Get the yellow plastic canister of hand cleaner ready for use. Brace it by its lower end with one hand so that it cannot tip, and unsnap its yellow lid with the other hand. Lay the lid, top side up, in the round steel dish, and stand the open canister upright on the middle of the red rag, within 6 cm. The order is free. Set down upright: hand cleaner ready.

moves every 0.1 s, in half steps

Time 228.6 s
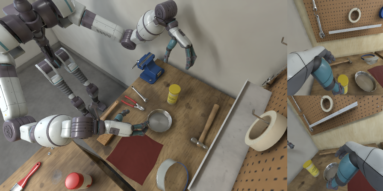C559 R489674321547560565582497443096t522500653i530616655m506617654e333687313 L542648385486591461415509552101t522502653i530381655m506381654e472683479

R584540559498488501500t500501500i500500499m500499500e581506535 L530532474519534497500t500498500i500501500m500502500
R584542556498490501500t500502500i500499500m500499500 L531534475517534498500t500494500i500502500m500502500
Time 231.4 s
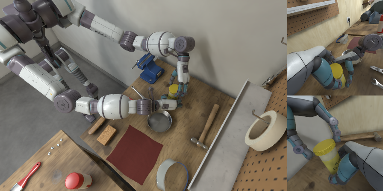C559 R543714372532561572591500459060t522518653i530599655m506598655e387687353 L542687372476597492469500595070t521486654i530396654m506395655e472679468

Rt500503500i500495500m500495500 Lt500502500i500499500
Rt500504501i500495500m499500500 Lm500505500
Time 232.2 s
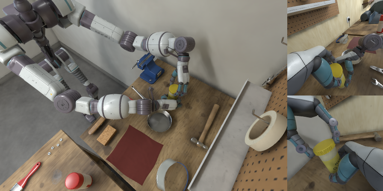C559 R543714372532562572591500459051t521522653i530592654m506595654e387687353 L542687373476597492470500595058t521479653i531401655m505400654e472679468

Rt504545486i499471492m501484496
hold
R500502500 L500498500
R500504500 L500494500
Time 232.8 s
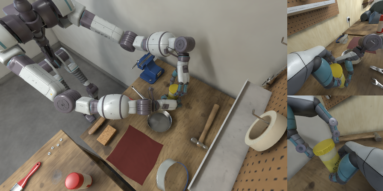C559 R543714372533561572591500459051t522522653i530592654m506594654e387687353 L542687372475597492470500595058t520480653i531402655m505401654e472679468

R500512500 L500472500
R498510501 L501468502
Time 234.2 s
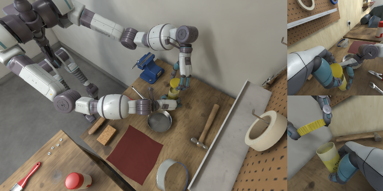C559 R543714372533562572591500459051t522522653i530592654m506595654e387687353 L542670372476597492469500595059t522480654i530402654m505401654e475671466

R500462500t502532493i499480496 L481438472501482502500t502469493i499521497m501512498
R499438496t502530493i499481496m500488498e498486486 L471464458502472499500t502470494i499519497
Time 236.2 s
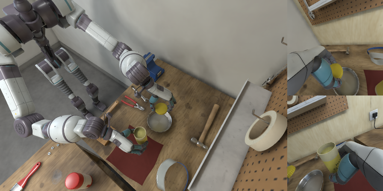C559 R491699300571561535545500411051t521521653i530592654m506595655e331701322 L520685337500598479400499497059t522481653i530402654m506401654e460684445

R448514426498506501500 L491558487503464500500e479510470
R458528441500502500500 L490566485502464499500e470516465
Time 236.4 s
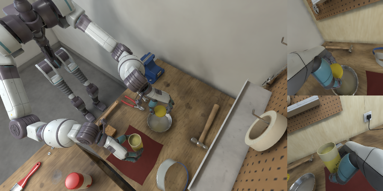C559 R485701292571562533542500409051t521521653i530592654m506595655e326700320 L519691336502598480401499484059t522481653i530402654m506401654e458685442

R470538460 L490570485502466499500e468516467
R483538478t504527494i499484497m500490497 L489566488502478499500
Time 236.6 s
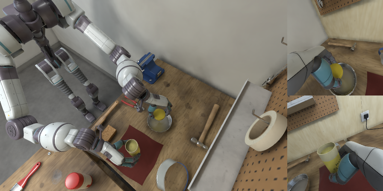C559 R482705287571561534543500410051t521521653i530592654m506595655e323700319 L518698334505598481404499471059t522481653i530402654m506401654e455686439

R492534491 L493554492502490499500
R498520501 L496530495
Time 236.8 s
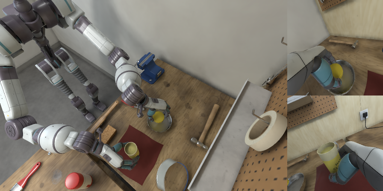C559 R481709286571561534543500410051t522521653i530592654m506594654e321701320 L517705333506598482406500467059t522481653i530402654m506401654e453688438

R500504500
hold
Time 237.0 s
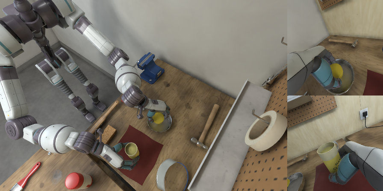C559 R481710286571561534543500410051t522521653i530592654m506594654e321701320 L517706333507598482406500467059t522481653i530402654m506401654e452689437

L498500501
R498498501
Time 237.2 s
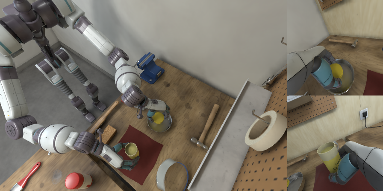C559 R481710286571561534543500410051t522521653i530592654m506594654e321701320 L517706333507598482406500467059t522481653i530402654m506401654e452689437

Lt500474495i499517498
R498504501 L500508500
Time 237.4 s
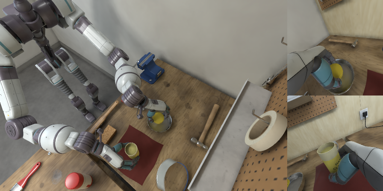C559 R481710286571561534543500410051t522521653i530592654m506594654e321701320 L517706333507598482406500467059t521481653i530402655m506401654e452689437

R498514501 L500520500
R498520501 L500532500
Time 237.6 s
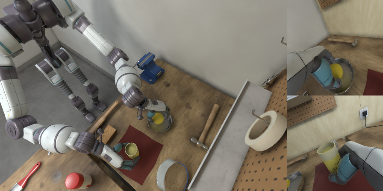C559 R481712286571562534543500409051t522521653i530592654m506594654e321702320 L517709333506598482406500467059t521481653i530402655m506401654e452690438

R500518500t502527495 L502536499
R500514500t501514498i500492499m500495499 L502534499
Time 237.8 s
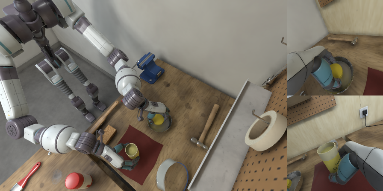C559 R481714286571561534543500410052t522521653i530592654m506594654e321702321 L518713333506598482406500467059t521481653i530402655m506401654e451691438

R500508500t501500500i500499500m500499500 L500528500
Rt500499500i500501500m500501500 L498518501t500487498i499509499m501505499
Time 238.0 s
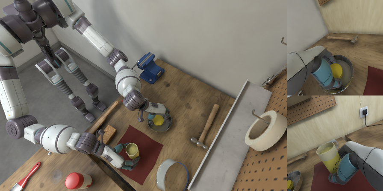C559 R481714286571561533543500410054t522519653i530592655m506595654e321703321 L518715333507598482406500467059t521481653i530402655m506401654e450692438

L500510500t501500500i500501500m500501500
Rt500501500i500501500m500501500 L500504500500498500500t500501500i500499500m500499500
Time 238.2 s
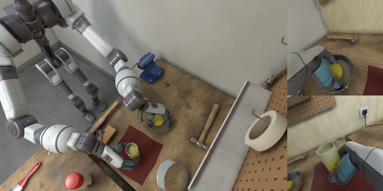C559 R481714286571561533543500410056t522518653i530593655m506595654e321703321 L518716333507598482406500467062t521483653i530402655m506401654e450693438

Rt500500499i500501500m500502500
R499502498t500496500i500506500m500505500 L500500500t500499500i500499500m500499500
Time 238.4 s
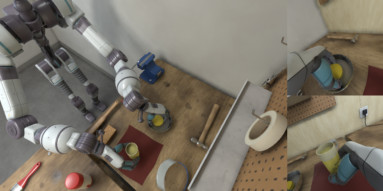C559 R481715286571561534543500410057t523518653i530594655m505597654e321703321 L517716333507598482406500466064t521484653i530400655m506400654e450693438

Rt499493500i500509500m500508500 Lt499500500i500499500m500498500
Rt499491500i500511500m500510500 Lt500504500i500495500m500494500
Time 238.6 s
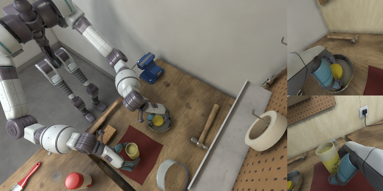C559 R481715286571562533543500409068t522513653i530601655m505602654e321703321 L518716333507598482406500466065t521484653i530400655m505399654e450693438

Rt499491500i500510500m500511500 Lt500508500i500492500m500491500
Rt500491500i500510500m500511500 Lt500506500i500494500m500492500
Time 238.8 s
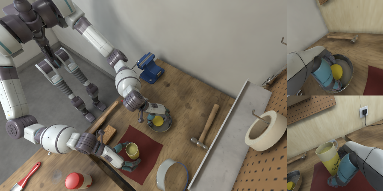C559 R481715286571562534543500409080t521508653i530607655m505609655e321703321 L518716333507598482406500466075t521489653i530394655m505393654e450693438

Ri500507500m500506500 Lt500502500i500499500m500494500
hold
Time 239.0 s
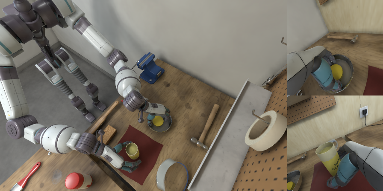C559 R481715286571562534543500409089t522504653i530612655m505613655e321703321 L518716333507598482406500466076t521488653i530394655m506392654e450693438

hold
R488482495 L500480500
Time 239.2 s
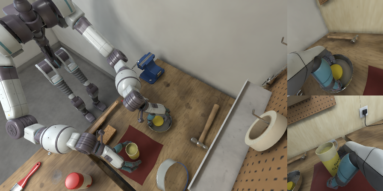C559 R481715286571562534543500410089t522503653i530613655m505613655e321703321 L517716333507598482406500466075t521488653i530394655m506391654e450693438

R471462488 L500458500t500502500m501499500e513484499
R453440480 L496434501495500497500m500501500e517482504
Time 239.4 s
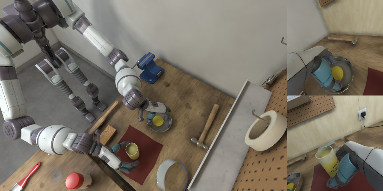C559 R477710284571562533542500409090t522503653i530613655m505613655e318701319 L518710333507598482406500466077t521489653i530394655m506389654e451691438

R440430478500502500500 L490430504489500496500m500504500
R431420479e443474475 L484432503478500493500m500505500
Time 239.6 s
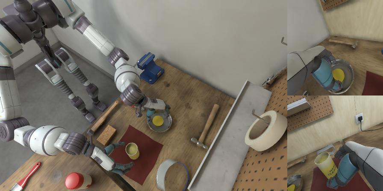C559 R471701281572561532541499409090t522503653i530613655m505613655e313699316 L517702333509597476406500466076t521490653i530394655m506392654e452690439

R426424483500504500500 L481446503471500491500
R423430488501504502500 L477460504468502488500
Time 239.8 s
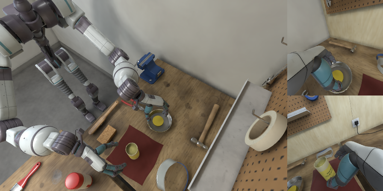C559 R462694280572562531540499408090t522503653i530613655m505613655e307697314 L514697333512593465406500466075t521490653i530394655m506394654e452693442

R427432490501504502500 L474462504468500488500
R437444492500504500500 L471466504467500489500e490540540
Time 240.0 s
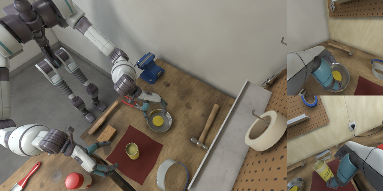C559 R455687279573562530538500408090t522503653i530613655m505613655e300693312 L512693333517588455406500466075t521490653i530394655m506394654e451698446

R454460496 L469468504467500489500e498532547
R476480497 L470470505467500489500e507524553
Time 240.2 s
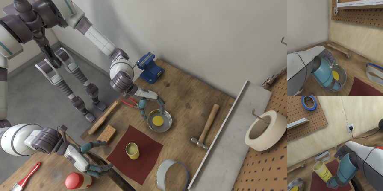C559 R450683278573562529537499407090t522503653i530613655m505613655e295692311 L509689333520581445406500466075t521490653i530394655m506394654e451701451

R493490498 L469468504468500488500e500522545
L469468501472500490500e492524531
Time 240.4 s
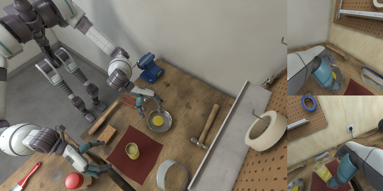C559 R450683278573562529538500407090t522503653i530613655m505613655e294691310 L506685333524573436406500466075t521490653i530394655m506395654e451703456

L469468501478502493500
L482478500486502496500
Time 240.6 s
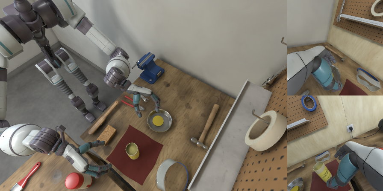C559 R450683278573562530538500407090t522503653i530613655m505613655e294691310 L502682332525568431406500467075t521490653i530394655m506395654e450706458

L494492500
hold
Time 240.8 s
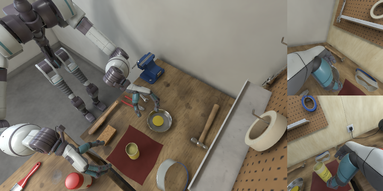C559 R450683278573562530538500407090t522503653i530613655m505613655e294691310 L502681332525567430406500467075t521490653i530394655m506395654e449706458

hold
hold
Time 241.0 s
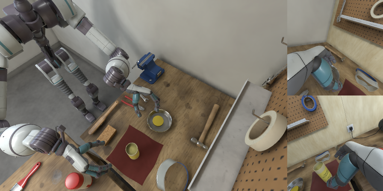C559 R450683278573562530538500407090t522503653i530613655m505613655e294691310 L502681332525567430406500467075t521490653i530394655m506395654e449706458

hold
hold
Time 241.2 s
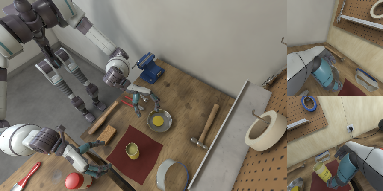C559 R450683278573562530538500407090t522503653i530613655m505613655e294691310 L502681332525567430406500467075t521490653i530394655m506395654e449706458

hold
hold
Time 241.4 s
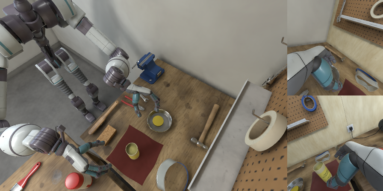C559 R450683278573562530538500407090t522503653i530613655m505613655e294691310 L502681332525567430406500467075t521490653i530394655m506395654e449706458

hold
hold
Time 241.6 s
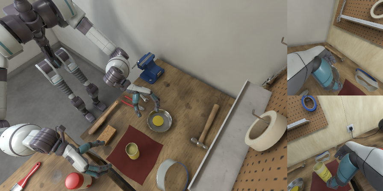C559 R450683278573562530538500407090t522503653i530613655m505613655e294691310 L502681332525567430406500467075t521490653i530394655m506395654e449706458

done
